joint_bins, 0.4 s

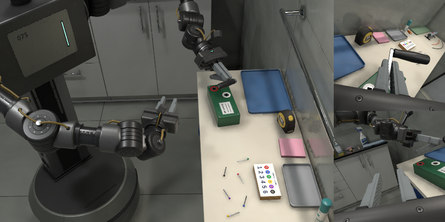R joints 73 -6 -81 45 -46 62 -141, 513 193 148, -51 86 -5, 86 51 -3, 28. L joints 76 84 -103 124 9 -30 -84, 563 427 140, 93 -16 -33, -9 -97 23, 5. Torso joints 649. Camera 1206 -396 961, -56 47 -68, 69 73 -7

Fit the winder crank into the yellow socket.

128 128 128 129 128 128 128 66 120 125 119 133 161 176 91 0 127
